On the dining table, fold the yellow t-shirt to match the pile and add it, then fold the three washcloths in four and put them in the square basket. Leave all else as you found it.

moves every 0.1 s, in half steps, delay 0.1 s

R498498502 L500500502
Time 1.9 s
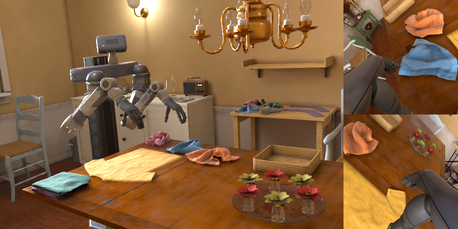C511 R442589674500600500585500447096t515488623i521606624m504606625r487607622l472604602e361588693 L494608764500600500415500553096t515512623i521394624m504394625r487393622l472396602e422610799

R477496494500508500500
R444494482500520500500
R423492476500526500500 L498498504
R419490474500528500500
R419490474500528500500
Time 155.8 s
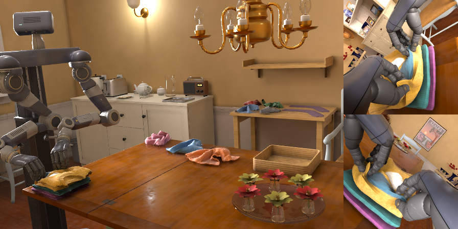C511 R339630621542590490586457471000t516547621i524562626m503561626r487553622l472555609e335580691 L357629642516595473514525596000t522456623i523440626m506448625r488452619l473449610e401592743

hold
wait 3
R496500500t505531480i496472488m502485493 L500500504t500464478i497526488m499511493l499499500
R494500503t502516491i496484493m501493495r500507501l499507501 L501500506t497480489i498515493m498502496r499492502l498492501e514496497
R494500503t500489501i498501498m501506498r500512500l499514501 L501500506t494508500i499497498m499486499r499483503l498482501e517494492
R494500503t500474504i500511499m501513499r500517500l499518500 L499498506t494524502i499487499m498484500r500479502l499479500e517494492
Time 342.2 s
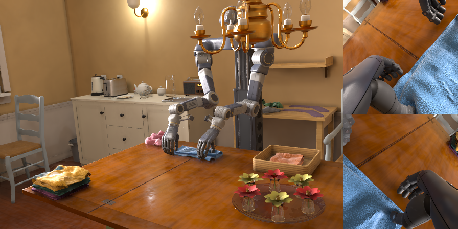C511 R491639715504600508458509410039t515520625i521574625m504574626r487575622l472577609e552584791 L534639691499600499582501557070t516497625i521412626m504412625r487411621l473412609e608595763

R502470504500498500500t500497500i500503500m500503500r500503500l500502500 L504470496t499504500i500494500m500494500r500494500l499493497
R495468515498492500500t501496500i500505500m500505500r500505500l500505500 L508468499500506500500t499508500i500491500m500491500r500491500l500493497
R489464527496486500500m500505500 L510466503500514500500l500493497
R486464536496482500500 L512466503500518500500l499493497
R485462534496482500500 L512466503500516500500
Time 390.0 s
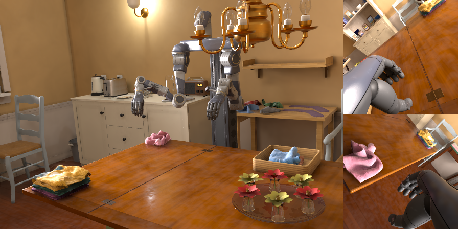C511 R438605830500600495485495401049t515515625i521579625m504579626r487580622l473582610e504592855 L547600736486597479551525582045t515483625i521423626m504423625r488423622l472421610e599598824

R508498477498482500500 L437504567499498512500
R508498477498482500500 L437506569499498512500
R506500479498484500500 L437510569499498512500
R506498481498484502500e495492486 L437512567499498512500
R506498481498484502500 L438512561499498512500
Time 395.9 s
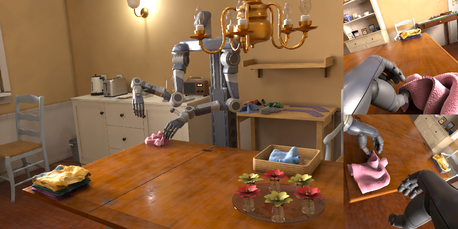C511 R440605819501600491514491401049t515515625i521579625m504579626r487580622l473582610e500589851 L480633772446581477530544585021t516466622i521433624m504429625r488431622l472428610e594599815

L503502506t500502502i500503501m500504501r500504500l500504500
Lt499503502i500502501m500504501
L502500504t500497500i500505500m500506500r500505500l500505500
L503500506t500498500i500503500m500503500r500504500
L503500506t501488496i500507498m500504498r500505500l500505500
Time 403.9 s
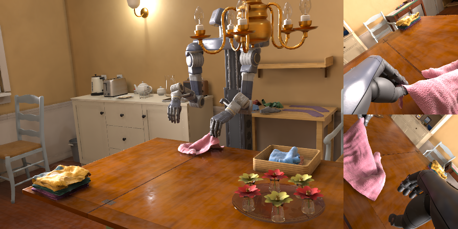C511 R501610773497598480484480403049t515515625i521579625m504579626r487580622l473582610e538598870 L548615700467594501575526560000t515459625i522446627m504451625r488453622l472451609e608597784

B501536507
B501524504
B501511502
hold
hold
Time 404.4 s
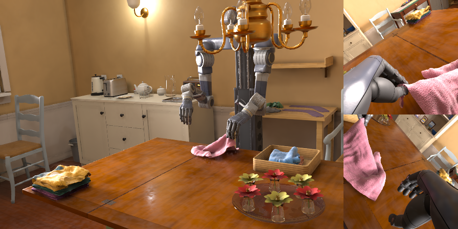C511 R516610759497598480486480403049t515515625i521579625m504579626r487580622l473582610e551598857 L565615687467594500574526562000t515459625i522446627m504451625r488453622l472451609e622597773

hold
R506498499
hold
hold
hold
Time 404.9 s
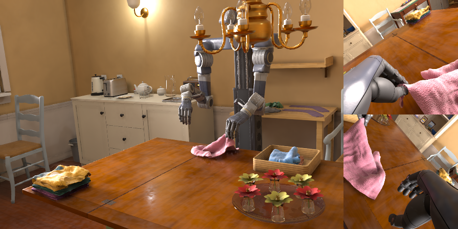C511 R516610759497598480486480403049t515515625i521579625m504579626r487580622l473582610e550598857 L564615688467594500574526562000t515459625i522446627m504451625r488453622l472451609e622597773

hold
hold
R506506499t500502500i500498500m500497500r500498500l500499500
R510512497498502500500t500506499i500497500m500498500l500498500
R512516495496502500500t500502500i500498500m500498500r500498500
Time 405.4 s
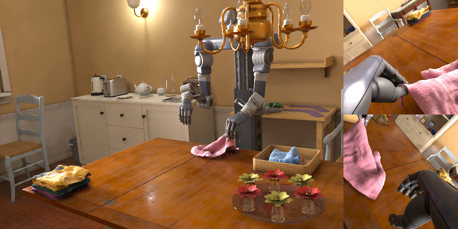C511 R516610759497598480486479403049t515515625i521579625m504579626r487580622l473582610e550598858 L564615688467594500574526562000t515459625i522446627m504451625r488453622l472451609e622597773

R514518495496502500500
R515520492496502500500t500498500
R515524490496502502500
R515526490496502502500
R517526490496502500500
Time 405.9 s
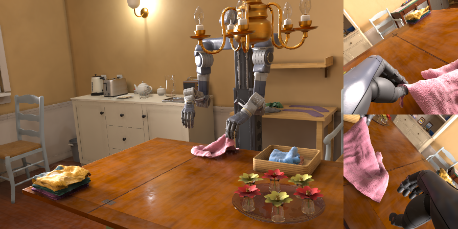C511 R519616757496597477484476404045t515517625i521577625m504577626r487578622l473580610e547596864 L564615688467594500574526562000t515459625i522446627m504451625r488453622l472451609e622597773

R517526488496502500500
R515528488496500500500
R515528486496498500500
R512528485496498500500
R512526483496498500500
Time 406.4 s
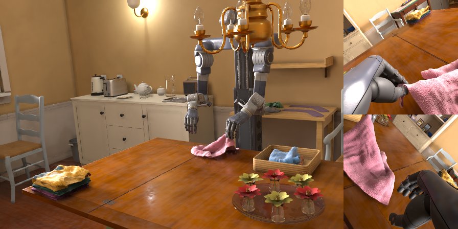C511 R523624753495596473484473405045t515517624i521577625m504577626r487578622l473580610e545596866 L564615688467594500574526562000t515459625i522446627m504451625r488453622l472451609e622597773

R510526483496498500500
R510524485496498500500
R508522485496498500500
R507518487
R505514489498498500500
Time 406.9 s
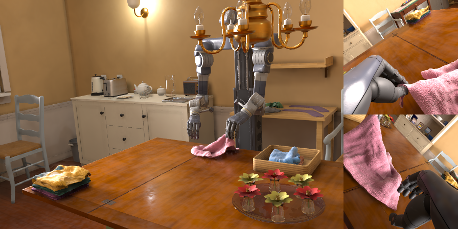C511 R526631748496595470486470406045t515517624i521577625m504577626r487578622l473580610e546596864 L564615688467594500574526562000t515459625i522446627m504451625r488453622l472451609e622597773

R504508496
R502502500
hold
hold
R499504492510502499500t500498500i500502500m500502500r500502500l500502500
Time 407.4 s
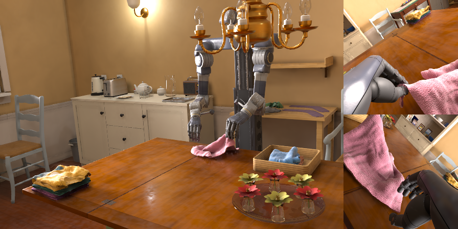C511 R527633746496595469487469406045t515517624i521577625m504577626r487578622l473580610e546597863 L564615688467594500574526562000t515459625i522446627m504451625r488453622l472451609e622597773

R500510484520504498500
R502512480522504498500t500498500
R500512480522502498500
R500512480522502496500
R500512484520504496500
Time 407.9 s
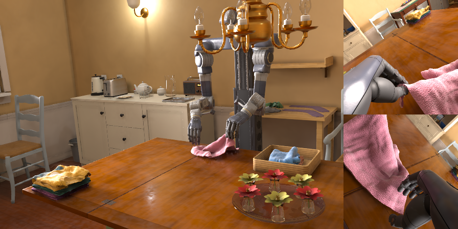C511 R527637742498599487484487402049t515515624i521579625m504579626r487579622l473582610e553598850 L564615688467594500574526562000t515459625i522446627m504451625r488453622l472451609e622597773

R501512492512502499500
R500512498504500500500
R500512502
R502512502
R502512502
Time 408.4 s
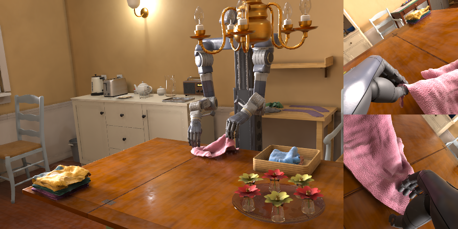C511 R527641740499600495483495402049t515515624i521579625m504579626r487580622l473582610e557598841 L564615688467594500574526562000t515459625i522446627m504451625r488453622l472451609e622597773

R500510502
R500506502
hold
Rm500501500
hold
Rt500504500i500498500m500499500r500494500l500493500
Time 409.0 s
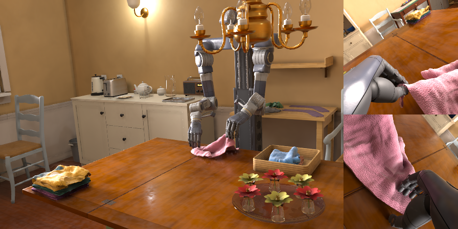C511 R527642740499600495483494402050t515514624i521579625m504579625r487580622l473582610e557598841 L564615688467594500574526562000t515459625i522446627m504451625r488453622l472451609e622597773

Rt501509499i500496499m500497499
Rt501519497i500491499m500494499
R500506502t503532492i500485497m500491498r500498500
Rt502529491i500485497m500491498r500497500l500498500
Rt499486503i500506501m500502501r500503500l500503500
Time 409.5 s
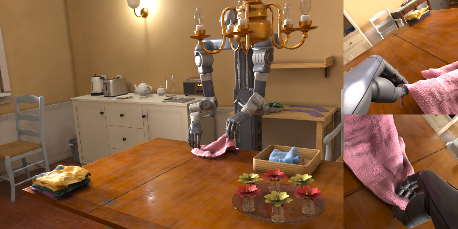C511 R527642740499600494482494402017t517538620i521567623m504572624r487573622l473575610e557598841 L564615688467594500574526562000t515459625i522446627m504451625r488453622l472451609e622597773

Ri500513503m500507502
Rt498472506i500516503m500508503
Rt499487501i500511501m500506502r500501500
Rt500490501
Ri500502500
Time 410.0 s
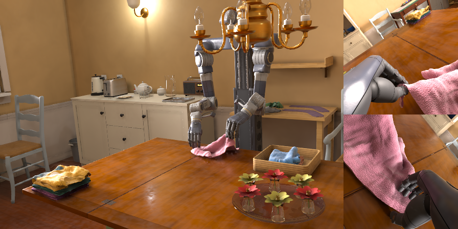C511 R527642740499600494483494402044t515520624i521581626m504577626r487576622l472578610e557598841 L564615688467594500574526562000t515459625i522446627m504451625r488453622l472451609e622597773

Rt500493501i500499500
Rt500499501i500496500m500497500r500498500l500499500
Rt500501500i500495499m500496499
Ri500495500
Rt500503500i500499500r500496500l500496500
Rt501514497i500494499m500496499
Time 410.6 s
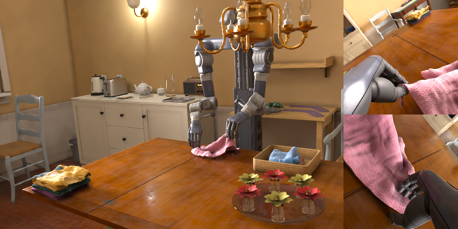C511 R527642740499600494483494402042t515519624i521577625m504575625r487575622l472577610e557598841 L564615688467594500574526562000t515459625i522446627m504451625r488453622l472451609e622597773

Rt502529492i500486497m500492498
Rt504539485i499480495m500489497r500498500l500498500
Rt499490502i500501501m500501501r500502500l500501500
Rt498476507i500509503m500506503r500502500
Rt498470508i501510503m500508503
